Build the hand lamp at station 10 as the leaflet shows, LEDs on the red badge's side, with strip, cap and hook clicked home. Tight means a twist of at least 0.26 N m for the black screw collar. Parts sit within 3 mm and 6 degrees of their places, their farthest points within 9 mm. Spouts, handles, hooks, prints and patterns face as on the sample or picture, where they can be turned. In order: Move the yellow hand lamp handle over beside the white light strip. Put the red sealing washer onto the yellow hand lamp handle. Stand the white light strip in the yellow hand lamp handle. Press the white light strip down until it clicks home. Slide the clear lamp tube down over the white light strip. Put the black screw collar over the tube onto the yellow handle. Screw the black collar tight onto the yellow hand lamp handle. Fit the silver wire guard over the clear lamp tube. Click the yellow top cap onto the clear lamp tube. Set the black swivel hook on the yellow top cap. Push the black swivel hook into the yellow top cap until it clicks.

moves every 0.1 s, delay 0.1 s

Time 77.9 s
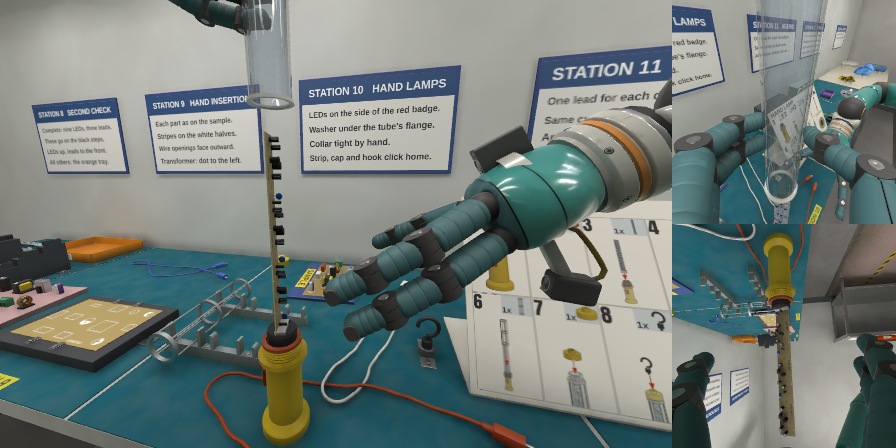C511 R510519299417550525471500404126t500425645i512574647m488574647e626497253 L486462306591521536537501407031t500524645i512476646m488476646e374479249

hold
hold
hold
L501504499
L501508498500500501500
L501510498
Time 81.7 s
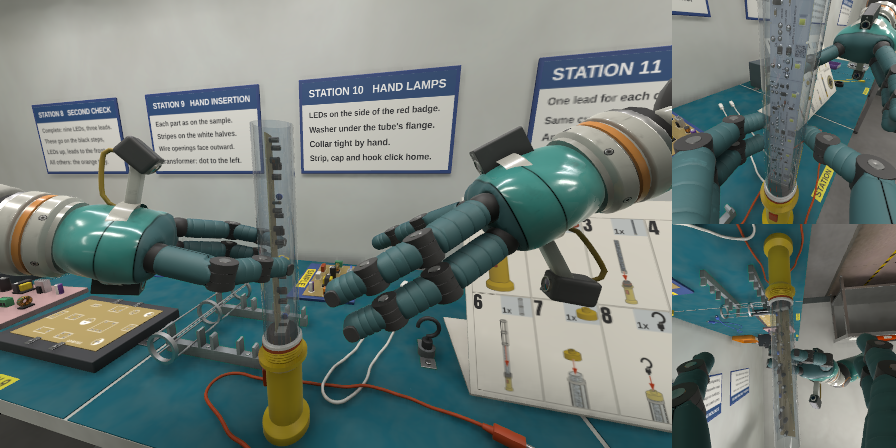C511 R510519299417550525471500404126t500425645i512574647m488574647e626497253 L486520306591523536537500407031t500525645i512476646m488476646e376511236

Lt500501500i500499500m500499500
Lt500502500i500497500m500497500
Lt500503500i500496500m500496500
L499500500t500508500i500492500m500492500
L495498498t500516500i500484500m500485500
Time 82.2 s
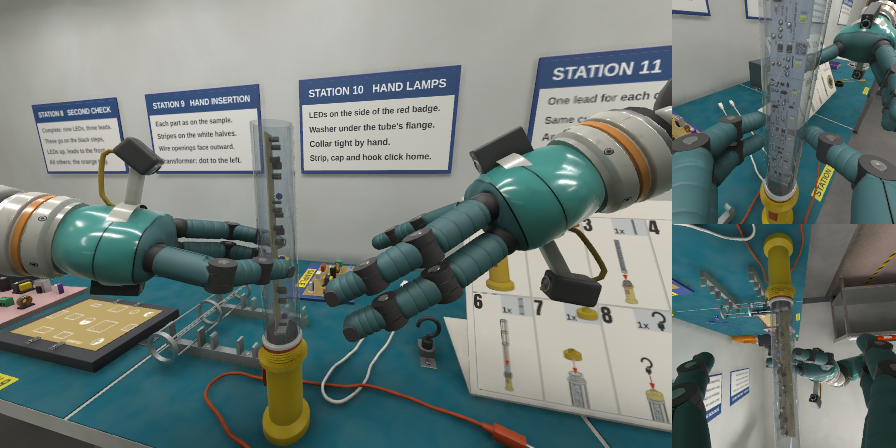C511 R510519299417550525471500404126t500425645i512574647m488574647e626497253 L486520305591523536537499407038t500528645i512473646m488473646e375510236

L491496496t500516500i500484500m500484500
L486494494
L481491493
L478488491
L477487491
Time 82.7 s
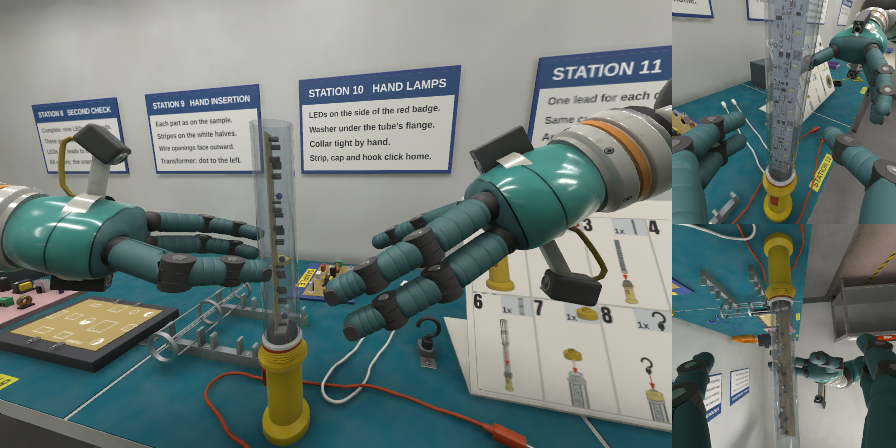C511 R510518299417550525471500404126t500425645i512574647m488574647e626497253 L480517303590523536537500407072t500545645i512456646m488456646e372508231

L482489493
L488492495
L494496498
hold
L500500500
